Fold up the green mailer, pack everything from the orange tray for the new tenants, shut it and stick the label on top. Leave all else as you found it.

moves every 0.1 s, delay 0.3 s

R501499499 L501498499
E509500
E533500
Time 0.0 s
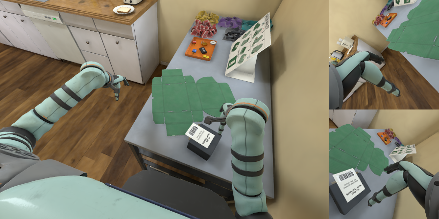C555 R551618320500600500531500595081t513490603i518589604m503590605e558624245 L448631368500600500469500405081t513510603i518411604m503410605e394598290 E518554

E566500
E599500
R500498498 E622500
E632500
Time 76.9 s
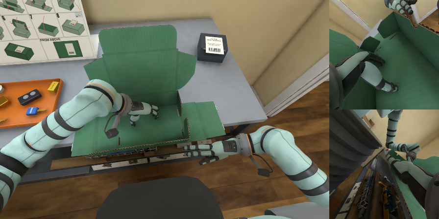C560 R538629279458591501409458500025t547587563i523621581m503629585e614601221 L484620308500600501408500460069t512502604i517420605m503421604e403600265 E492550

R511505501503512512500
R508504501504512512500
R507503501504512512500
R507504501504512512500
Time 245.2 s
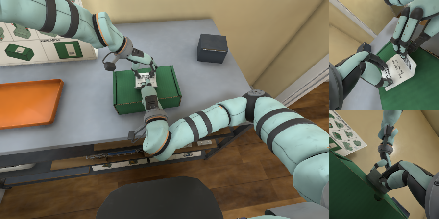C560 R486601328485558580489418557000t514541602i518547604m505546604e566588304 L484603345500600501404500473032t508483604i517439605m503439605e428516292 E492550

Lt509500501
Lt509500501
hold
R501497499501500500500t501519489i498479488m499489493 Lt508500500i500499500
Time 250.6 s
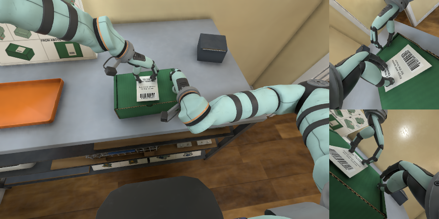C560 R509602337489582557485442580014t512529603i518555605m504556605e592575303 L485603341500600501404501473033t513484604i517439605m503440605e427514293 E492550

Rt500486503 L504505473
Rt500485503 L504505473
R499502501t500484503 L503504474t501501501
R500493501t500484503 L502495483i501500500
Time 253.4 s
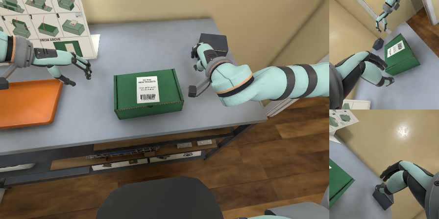C560 R526584344490582556485443580020t513523604i518555605m504556605e609554295 L440583322512599507415514450033t513483605i517438605m504438605e386504254 E492550

R509491497490501497500t500484500i500517500m500516500 L492492492t500516500i500484500m500485500e494502490
R509491497492499498500t500482500i500518500m500518500 L492492492t500518500i500482500m500482500e493504490
R510491497493498499500t500481500i500518500m500518500 L492492493t500515499m500485500e494503491
R510491497495498500500t500485500i500512501m500515500 L492491494i500492499e495502491
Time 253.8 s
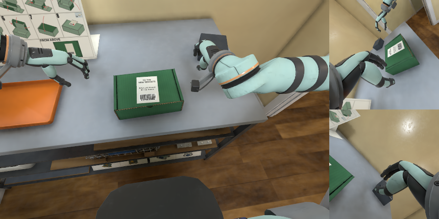C560 R528582343493588548484452586034t513516604i518563605m503563605e609550295 L438582321512599507415514450045t513489605i517432605m504432605e385504252 E492550

R510491497496498500500i500508500 L492492493i500497500e495502491
R510492497497498500500i500503500 L493493493t500502500e496502492
R507494497501500501500t500499500m500501500 L495494495e497501495
R504497497505501502500 L497496497e498501498
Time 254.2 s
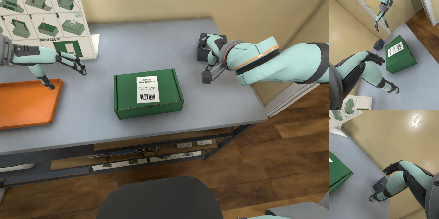C560 R532579342493592539481460590076t513495605i518584606m503584605e613544291 L434579318512599508415514450078t513506604i517416605m504415605e382505246 E492550

R503498498507501502500 L498497497e499501499
R502498497507501501500 L499498497e499502499
R502497497507501501500 L499497498e499502499
R498497497508499501500e502520499 L498496498e499501499
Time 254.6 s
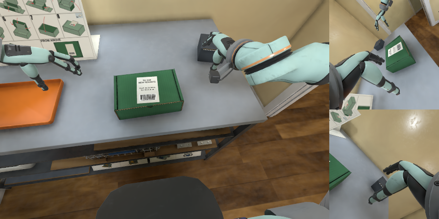C560 R535577341492591541481458589079t513493604i518584606m503586605e616542287 L432577317512599508415514450080t513507604i517415605m504414605e380506243 E492550

R490497495508496501500e497564501 L498496497e499501499
R501498497507500502500e494594491 L498497497e499501499
R514500501504505502500e496567486 Le499501501
Re497525492
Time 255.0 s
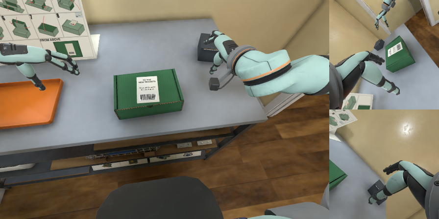C560 R534576340490585552481447583079t513493604i518584606m503586605e618546286 L431576316512599508415514450080t513507604i517415606m504414605e379506242 E492550

hold
hold
hold
hold
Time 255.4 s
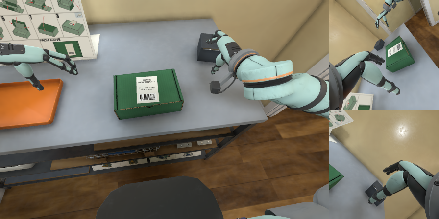C560 R536576341489582556485443581079t513493604i518584606m503586605e616571283 L431576316512599507415514450080t513507604i517415606m504414605e379506241 E492550

hold
hold
hold
hold
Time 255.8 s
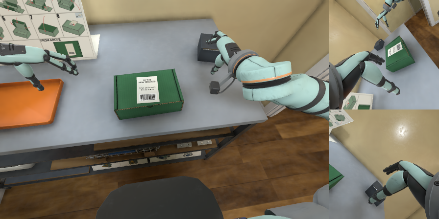C560 R536576341490582556485443581079t513493604i518584606m503586605e616572283 L431576316512599507415514450080t513507604i517415606m504414605e379506241 E492550

hold
hold
hold
hold
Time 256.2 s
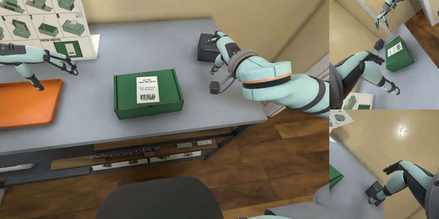C560 R536576341490582556485443581079t513493604i518584606m503586605e616572283 L431576316512599507415514450080t513507604i517415606m504414605e379506241 E492550

hold
hold
hold
hold
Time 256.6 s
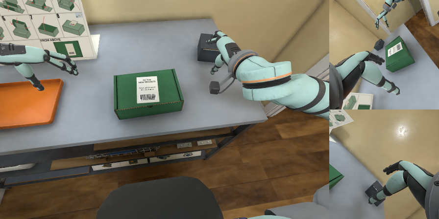C560 R536576341490582556485443581079t513493604i518584606m503586605e616572283 L431576316512599507415514450080t513507604i517415606m504414605e379506241 E492550

done
